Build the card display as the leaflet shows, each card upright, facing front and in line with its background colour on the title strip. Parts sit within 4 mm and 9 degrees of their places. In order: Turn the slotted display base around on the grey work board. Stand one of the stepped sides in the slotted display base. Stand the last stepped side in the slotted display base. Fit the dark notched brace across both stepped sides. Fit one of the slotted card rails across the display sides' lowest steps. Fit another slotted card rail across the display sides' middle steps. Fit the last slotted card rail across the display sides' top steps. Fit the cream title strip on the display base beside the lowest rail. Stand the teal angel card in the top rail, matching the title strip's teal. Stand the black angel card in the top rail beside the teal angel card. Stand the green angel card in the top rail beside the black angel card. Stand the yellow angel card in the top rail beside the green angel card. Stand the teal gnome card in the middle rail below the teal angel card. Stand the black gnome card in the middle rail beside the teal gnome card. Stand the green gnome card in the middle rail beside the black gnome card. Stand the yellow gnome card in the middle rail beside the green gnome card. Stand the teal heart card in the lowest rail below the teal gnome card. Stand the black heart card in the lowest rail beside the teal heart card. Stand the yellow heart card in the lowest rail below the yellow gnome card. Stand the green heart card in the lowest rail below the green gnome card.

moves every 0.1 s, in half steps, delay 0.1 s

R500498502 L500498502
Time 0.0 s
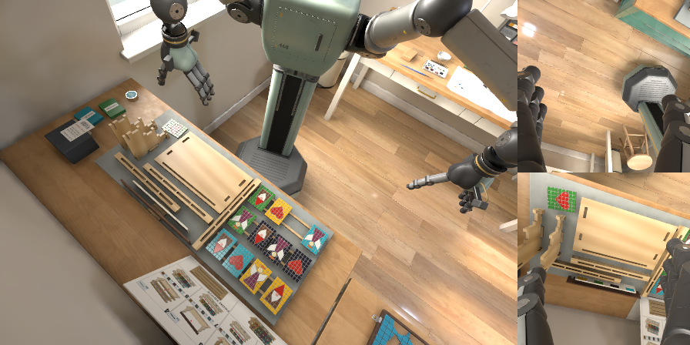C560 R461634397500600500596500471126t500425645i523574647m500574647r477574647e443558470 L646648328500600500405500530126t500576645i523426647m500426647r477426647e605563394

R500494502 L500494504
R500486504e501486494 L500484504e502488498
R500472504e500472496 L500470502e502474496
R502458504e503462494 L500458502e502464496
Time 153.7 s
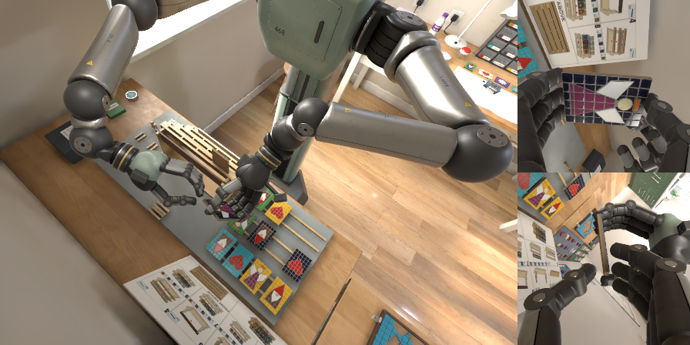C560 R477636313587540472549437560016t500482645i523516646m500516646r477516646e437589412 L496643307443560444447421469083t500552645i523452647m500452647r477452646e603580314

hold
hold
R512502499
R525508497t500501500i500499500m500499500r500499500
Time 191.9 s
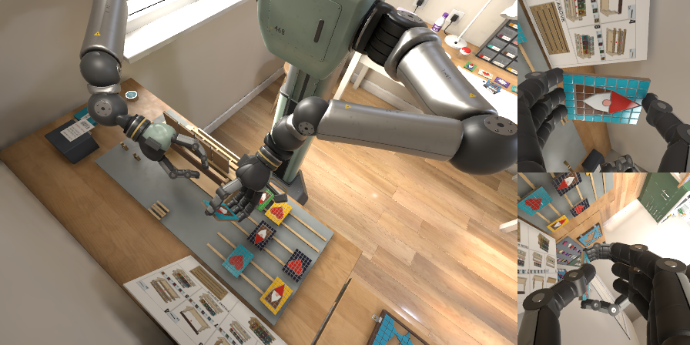C560 R478638329583547471554446565017t500482645i523517647m500516646r477517647e422584434 L496643307443560445447421469083t500551645i523451646m500451646r477451646e603575315

R505488422510504485500
R500488446505502491500
R499492472
R498498496500502498500
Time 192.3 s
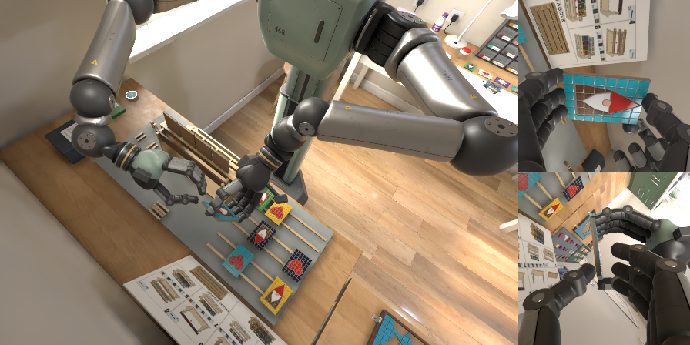C560 R479635313587540473548437560017t500482645i523517647m500516646r477517647e435587415 L496643307443560445447421469083t500551645i523451646m500451646r477451646e603575315

hold
hold
hold
hold
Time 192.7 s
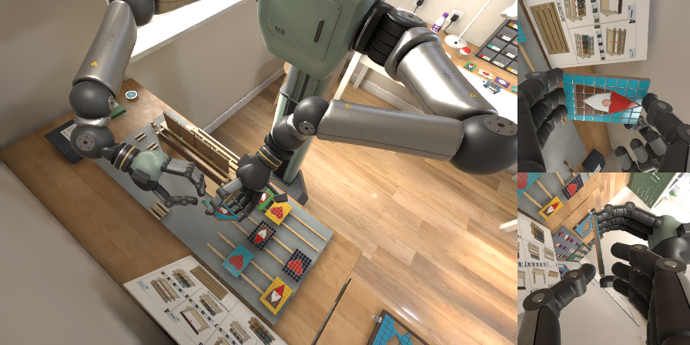C560 R478635313587540472548436560017t500482645i523517647m500516646r477517647e435587414 L496643307443560445447421469083t500551645i523451646m500451646r477451646e603575315

R502498504
R499498506 L498498504
hold
hold
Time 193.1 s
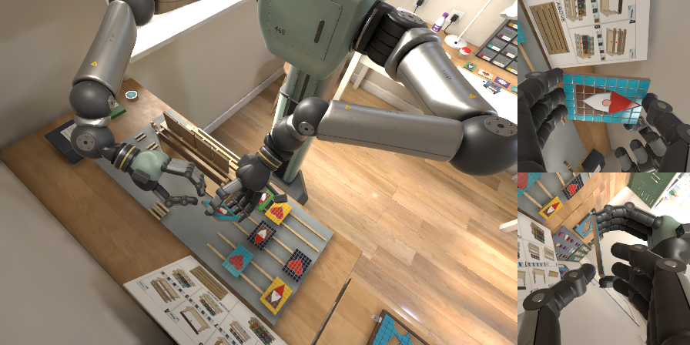C560 R478635313587540472548436560017t500482645i523517647m500516646r477517647e435587414 L496643307443560445447421469083t500551645i523451646m500451646r477451646e603575315

hold
hold
R510504499500498500500
R523512495498498500500t500501500i500498500m500499500r500498500
R538520488496496500500t500502500i500499500r500499500
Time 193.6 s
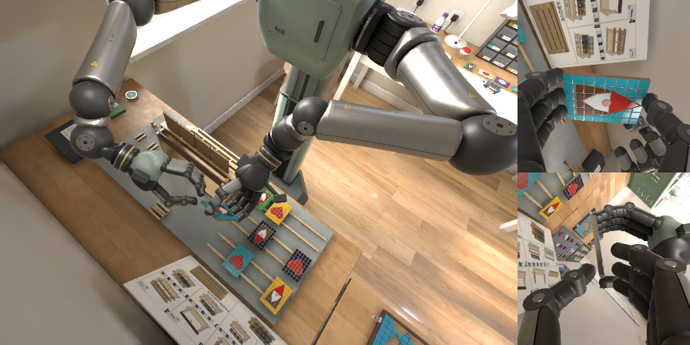C560 R479636313587540472548436560017t500482645i523517647m500516646r477517647e436587414 L496643307443560445447421469083t500551645i523451646m500451646r477451646e603575315

R546524483496494498500t500508497i500496499m500496499r500496499
R538520486t500501500i500499500m500501500r500499500
R527514493498498500500t500505498i500496499m500498499r500497499
R514504498t500498501i500499500m500500501r500500501
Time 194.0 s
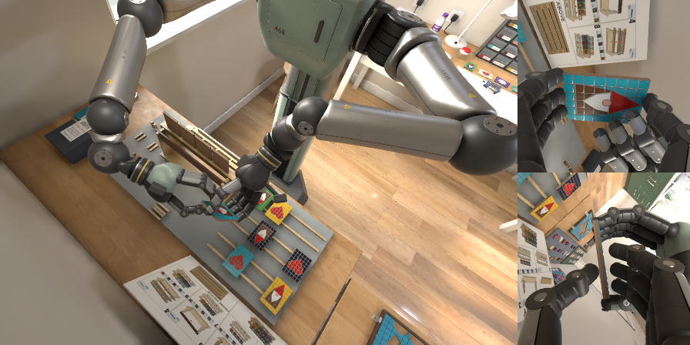C560 R487641309589539475545437563011t500486644i523514646m500514646r477514646e441591409 L496643307443560445447421469083t500551645i523451646m500451646r477451646e603575315

R508502503498500500500t500502501i500496500m500497500r500496500 L499496506
Ri500496501m500497501
Rt500503501m500496500r500495500
Rt500504500i500495500m500496500r500496500
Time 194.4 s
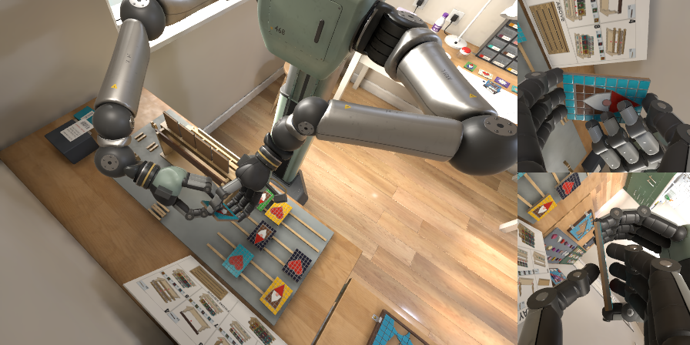C560 R489642308589538475545438564009t500487644i523511647m500513646r477512646e442592408 L496643307443560445447421469083t500551645i523451646m500451646r477451646e603575315

Rt500499500i500494500m500495500r500495500 Lt500475498i500514500m500514500r500514500
R500500504t500499500i500499499m500495500r500501500 L499498506t500492500i500505500m500505500r500505500
R497500506m500495500 Lt500501500i500499500m500499500r500499500
Rt500510496i500495498m500497498r500495498
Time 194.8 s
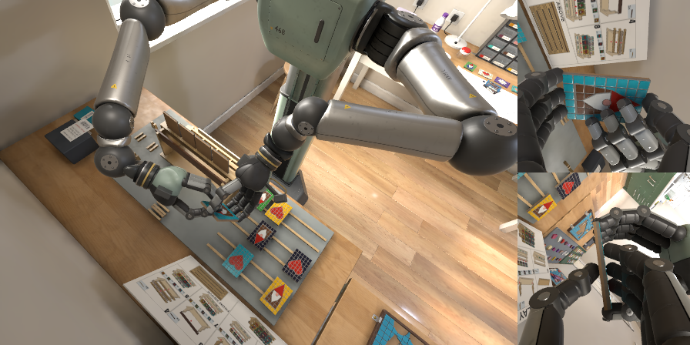C560 R489642308589538475545438564005t500486645i523508647m500509647r477510647e442592408 L496643307443560445447421469084t500552645i523451646m500451646r477451646e602575314

Rt500520490i500489496m500493496r500488495 L499498506t500501500m500499500r500498500
Rt500529484i500484493m500488493r500483493 L500498504t500501500i500499500r500498500
R501498506m500487493 L502498504t500503500i500497500m500497500r500496500
R497500508t500526485m500487494 L507494507t500506500i500494500m500494500r500493500
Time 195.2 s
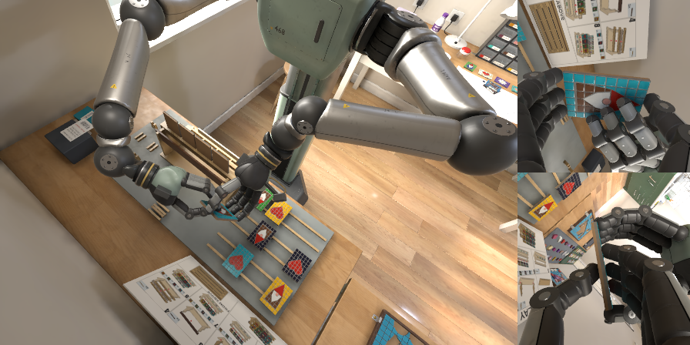C560 R488642309589538475545438564002t500489644i523506646m500508646r477509646e442592408 L495643307443560445447421469087t500554645i523449646m500449646r477450646e602575314

R494504513498500502500 L513492510502500498500t500505500i500495500m500495500r500495500
R505508529493500507500 L524504503509498495500t500502500i500498500m500498500
R519510544488498513500 L531522492513494491500
R535510562482498518500 L537548478520492484500t500499500
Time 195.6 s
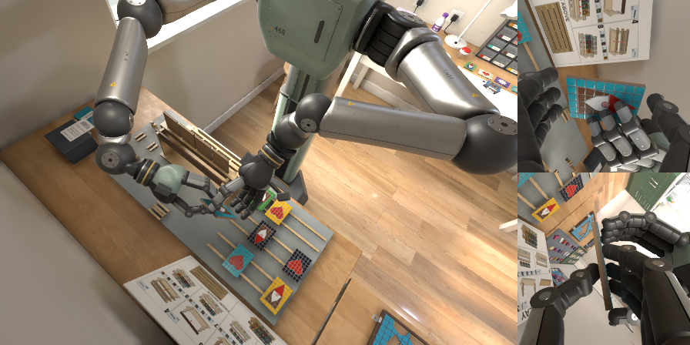C560 R488644311588540474547440565001t500489644i523506646m500508646r477509646e438592411 L499643308444563446446423466096t500558645i523444646m500444646r477445646e604574315

R548510576475498523500e444484566 L538570468525490479500
R547510584473498527500 L540582468527490479500
R541510585473498527500 L539584474529490479500
R530510586475498525500 L540584484529490477500e480518496
